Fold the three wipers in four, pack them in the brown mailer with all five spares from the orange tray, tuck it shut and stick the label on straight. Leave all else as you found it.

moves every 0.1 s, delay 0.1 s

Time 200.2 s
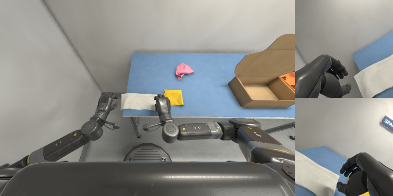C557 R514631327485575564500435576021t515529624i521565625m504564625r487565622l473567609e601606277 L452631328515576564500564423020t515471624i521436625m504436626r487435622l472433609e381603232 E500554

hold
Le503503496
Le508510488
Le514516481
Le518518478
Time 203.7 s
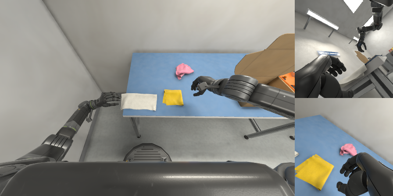C557 R565608330489599511500489599021t515529624i521565625m504564625r487565622l473567609e636560255 L450646336590537522462593499050t515486624i521421625m504420626r487420622l473418610e405617262 E500554

R501499500
hold
hold
hold
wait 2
R499499499
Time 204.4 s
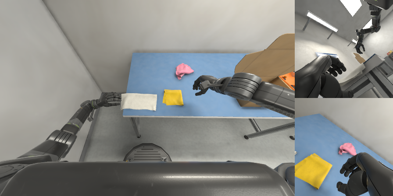C557 R567607330490599510500490599021t515529624i521565625m504564625r487565622l473567609e636559254 L451647336591536520463593500050t515486624i521421625m504420626r487420622l473418610e407617265 E500554

R498500498
hold
hold
R500499500
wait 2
L503499500500500499500
L507499500
L510499500
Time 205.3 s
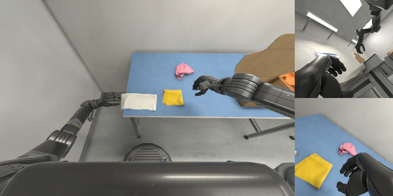C557 R567607330490599510500490599021t515529624i521565625m504564625r487565622l473567609e636559254 L451647336591536520463593500050t515486624i521421625m504420626r487420622l473418610e407617265 E500554

L510498499
L511497499
L512497500
L513497501
L512495502
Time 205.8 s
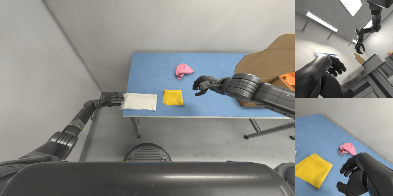C557 R567607330490599510500490599021t515529624i521565625m504564625r487565622l473567609e636559254 L457646336591535520464593500050t515486624i521421625m504420626r487420622l473418610e409618263 E500554

L509492501
L504489500
L500488500
L499489500
L498490500
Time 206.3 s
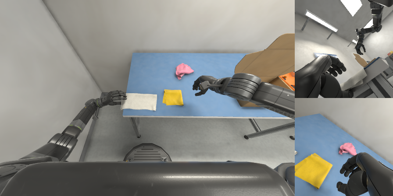C557 R567607330490599510500490599021t515529624i521565625m504564625r487565622l473567609e636559254 L460643337591535520464593500050t515486624i521421625m504420626r487420622l473418610e408619261 E500554

L498492499
L499495500
hold
hold
hold
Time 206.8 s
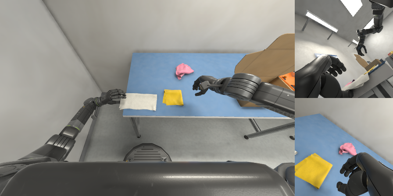C557 R567607330490599510500490599021t515529624i521565625m504564625r487565622l473567609e636559254 L460640337591535520464593500050t515486624i521421625m504420626r487420622l473418610e406618260 E500554

hold
L499499500
hold
L498500500
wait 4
Lt500495500i500504500m500505500r500505500l500502500
L500500500i500505500l500503500
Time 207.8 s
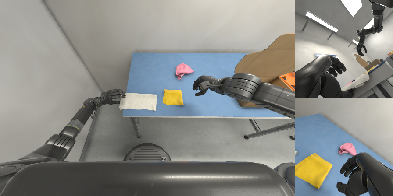C557 R567607330490599510500490599021t515529624i521565625m504564625r487565622l473567609e636559254 L460640337591535520464593500050t515486624i521421625m504420626r487420622l473418610e406618260 E500554

Lt500495500m500506500r500505500
L499501500t500496500i500504500m500506500r500506500l500503500
L499501499t500496500i500504500m500506500r500506500l500503500
Lt500496500i500504500m500506500r500506500l500503500
L500501499t500496500i500504500m500506500r500506500l500503500
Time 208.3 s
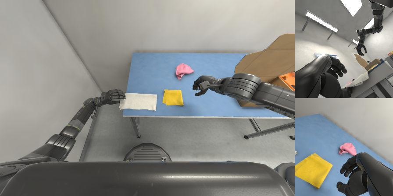C557 R567607330490599510500490599021t515529624i521565625m504564625r487565622l473567609e636559254 L460640337591535520464593500035t515479624i521428625m504430626r487429622l473423610e407618261 E500554

Lt500496500i500504500m500506500r500506500l500503500
L499501500t500496500i500504500m500506500r500506500l500503500
Lt500496500i500504500m500506499r500506500l500503500
L499501500t500496500i500504500m500506499r500506500l500504500
Lt500495500i500504500m500505500r500506500l500504500
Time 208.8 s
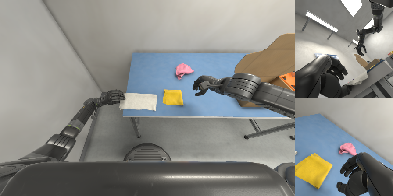C557 R567607330490599510500490599021t515529624i521565625m504564625r487565622l473567609e636559254 L459641337591535520464593500020t515473624i521434625m504440625r487439622l473428610e407618261 E500554

L499501500t500495500i500504500m500504500r500506500l500505500
Lt500495500i500504500m500505500r500506499l500505500
L499501500t500495500i500504500m500505500r500506499l500506500
Lt500495500i500504500m500505500r500506500l500506500
L500501500t500495500i500505500m500505500r500505500l500506500
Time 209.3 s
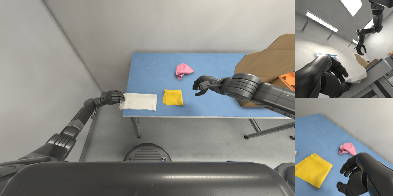C557 R567607330490599510500490599021t515529624i521565625m504564625r487565622l473567609e636559254 L459642337591535520464593500006t515465625i521441625m504448625r487449621l472436610e407618261 E500554

Lt500495500i500505500m500505500l500506500
L499501500t500495500i500505500l500506499
Lt500494500i500505500l501507499
Lt500492499i500506499l501506500
Lt500495499i500507499l500505500
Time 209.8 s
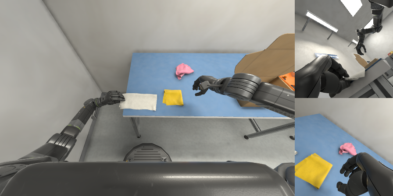C557 R567607330490599510500490599021t515529624i521565625m504564625r487565622l473567609e636559254 L459642337591535520464593500000t515462626i521445626m504451627r487453621l472446609e407618261 E500554

Lt500488496i500507498m501505498l500504500
Lt502472488i499515494m501509495
Lt505458477i498522489m501513492
Lt506454472i497525487m502515491
hold
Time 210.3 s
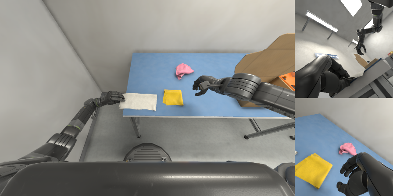C557 R567607330490599510500490599021t515529624i521565625m504564625r487565622l473567609e636559254 L459642337591535520464593500000t515461625i521447626m505451626r487453621l472451609e407618262 E500554

hold
Lt507455473
Lm503514492
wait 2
L500498500499500502500
L501494500499500505500
L503491499500500508500e490498491
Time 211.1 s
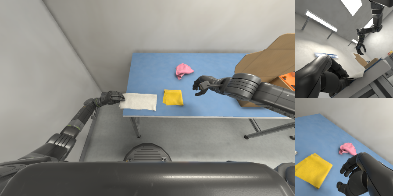C557 R567607330490599510500490599021t515529624i521565625m504564625r487565622l473567609e636559254 L459642337591537520462593499000t515460625i521447626m503451626r487453621l472451609e407618261 E500554

L504489499500500510500e488497490
L505488500500499511500e486494491
L505487500500499512500e483491493
L506486500500500513500e482489495
L507485500500500514500e482488498
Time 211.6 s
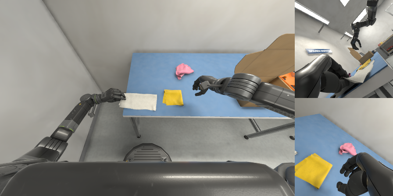C557 R567607330490599510500490599021t515529624i521565625m504564625r487565622l473567609e636559254 L461637337582553520446584499000t514460625i521447626m503451626r487453621l472451609e401616257 E500554

L508484500501500515500e482486500
L509483499501500515500
L511483499500500516500
L512482500500500517500
L514481500500501518500
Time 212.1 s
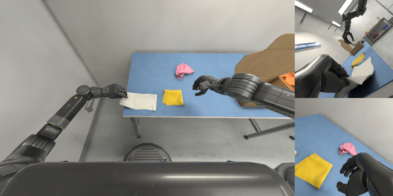C557 R567607330490599510500490599021t515529624i521565625m504564625r487565622l473567609e636559254 L466630337566573520426567499000t515460625i521447626m503451626r487453621l472451609e392608258 E500554

L516480500500501518500
L518480499500501518500
L519481499500501518500
L521482499501501518500
L523484499501501518500
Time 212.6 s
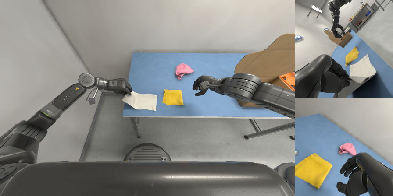C557 R567607330490599510500490599021t515529624i521565625m504564625r487565622l473567609e636559254 L472623336543588519410544501000t514460625i521447626m503451626r487453621l472451609e387597267 E500554

L526487499500501517500
L528488499500502517500
L529491499500502516500
L528495499501501515500
L527501498501501515500
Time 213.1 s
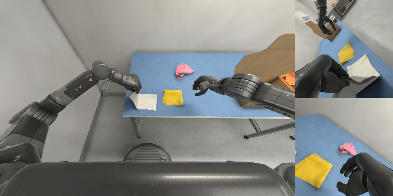C557 R567607330490599510500490599021t515529624i521565625m504564625r487565622l473567609e636559254 L484617336516597519401515503000t514460625i521447626m503451626r487453621l472451609e394591284 E500554

L526505498501501514500
L526510498501501513500
L524513498501501512500
L522514498501501512500
L519514498501501511500
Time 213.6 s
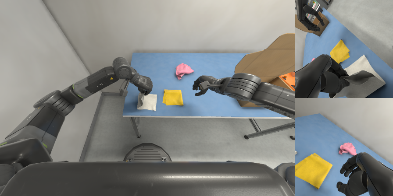C557 R566607330490599510500490599021t515529624i521565625m504564625r487565622l473567609e636559254 L497622336491598520401490505000t514460625i521447626m503451626r487453621l472451609e409589296 E500554

L517515498501501510500
L515516498501501509500
L513516498501501508500
L512516498501501506500
L509515498501501504500
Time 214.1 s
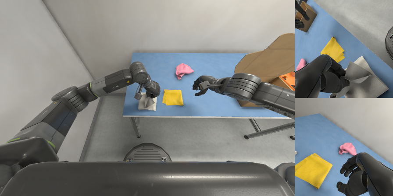C557 R566607330490599510500490599021t515529624i521565625m504564625r487565622l473567609e636559254 L504629335477595521403475506000t515460625i521447626m503451626r487453621l472451609e421589302 E500554

L508514499
L506513499500500501500
L505512499
L504508499
hold
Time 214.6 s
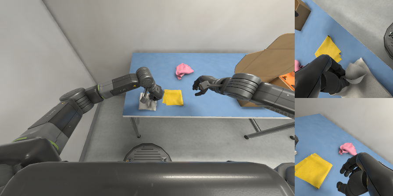C557 R566607330490599510500490599021t515529624i521565625m504564625r487565622l473567609e635559254 L508637335472594522405470507000t515460625i521447626m503451626r487453621l472451609e427591302 E500554

hold
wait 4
L498499499
hold
hold
hold
